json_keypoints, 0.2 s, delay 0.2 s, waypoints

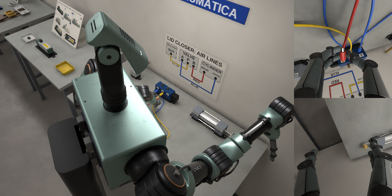R 620 -144 302, 0 0 -100, 0 100 0, 126, tips 0 -75 146, 12 74 147, -12 74 147. L 418 455 95, 49 34 -80, -17 94 29, 8, tips 0 13 144, 12 -12 146, -12 -13 146. Base. Camera -49 -423 1173, 29 62 -73, 90 -43 -1
{"right": {"points": [620.5, -143.9, 421.9, 620.3, -217.1, 302.0, 620.4, -71.0, 301.8], "thumb": [0.0, -74.9, 145.6], "index": [11.5, 73.7, 146.7], "middle": [-11.5, 73.7, 146.7]}, "left": {"points": [358.9, 414.5, 191.1, 415.6, 468.2, 98.9, 420.3, 441.4, 90.6], "thumb": [0.0, 13.3, 144.0], "index": [11.5, -11.9, 145.8], "middle": [-11.5, -12.8, 146.2]}, "base": [0.0, 0.0, 0.000]}

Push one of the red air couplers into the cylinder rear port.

{"right": {"points": [621.5, -143.9, 421.5, 621.3, -217.0, 301.5, 621.4, -70.9, 301.5]}, "left": {"points": [402.5, 335.8, 194.2, 467.9, 368.0, 98.3, 471.5, 348.4, 96.3], "thumb": [0.0, -5.0, 135.0], "index": [11.5, 3.8, 138.8], "middle": [-11.5, 3.9, 139.1]}, "base": [-0.1, -0.2, 0.000]}
